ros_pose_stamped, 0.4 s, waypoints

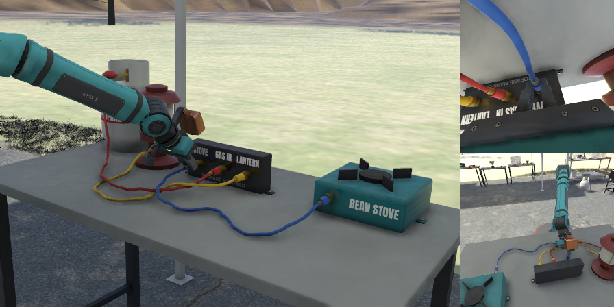R 697 -378 56, 65 -18 -74, 27 96 0, 16. Base. Camera -693 -1004 521, 91 33 -27, 35 -94 3
pose: {position: {x: 0.6972, y: -0.3784, z: 0.0560}, orientation: {x: 0.127, y: 0.924, z: -0.050, w: 0.357}}
gripper: {position: 0.0161}
base: {forward: 0.0000, left: 0.0000, turn_left: 0.000}

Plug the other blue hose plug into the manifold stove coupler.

pose: {position: {x: 0.7070, y: -0.3817, z: 0.0553}, orientation: {x: 0.124, y: 0.923, z: -0.050, w: 0.361}}
gripper: {position: 0.0001}
base: {forward: 0.0004, left: 0.0000, turn_left: 0.001}
